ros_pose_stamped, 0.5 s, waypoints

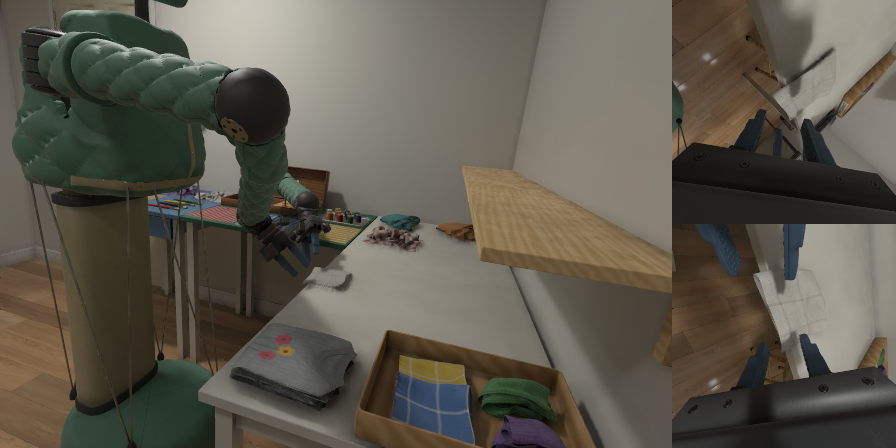R 543 63 813, 70 14 -70, 71 -5 70, 44. L 540 160 821, 39 -65 -65, 59 -37 72, 50. Base. Camera 931 -849 1213, -29 92 -25, 94 32 8
right_pose: {position: {x: 0.5427, y: 0.0626, z: 0.8129}, orientation: {x: 0.650, y: 0.654, z: 0.323, w: 0.215}}
right_gripper: {position: 0.0435}
left_pose: {position: {x: 0.5402, y: 0.1604, z: 0.8215}, orientation: {x: 0.826, y: 0.380, z: 0.047, w: 0.414}}
left_gripper: {position: 0.0497}
base: {forward: 0.0000, left: 0.0000, turn_left: 0.000}

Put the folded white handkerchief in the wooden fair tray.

right_pose: {position: {x: 0.5429, y: 0.0642, z: 0.8126}, orientation: {x: 0.650, y: 0.654, z: 0.322, w: 0.215}}
left_pose: {position: {x: 0.5407, y: 0.1629, z: 0.8210}, orientation: {x: 0.826, y: 0.380, z: 0.048, w: 0.413}}
